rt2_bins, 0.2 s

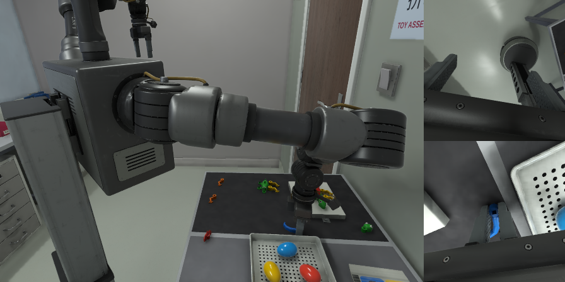R 443 -373 13, 0 0 -100, -87 -50 0, 14. L 409 469 531, 0 0 -100, 0 -100 0, 110. Base. Camera -149 -655 590, 60 70 -39, 75 -66 -4

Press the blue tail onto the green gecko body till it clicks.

0 128 128 133 128 128 128 255 128 128 128 128 128 128 0 128 128 128
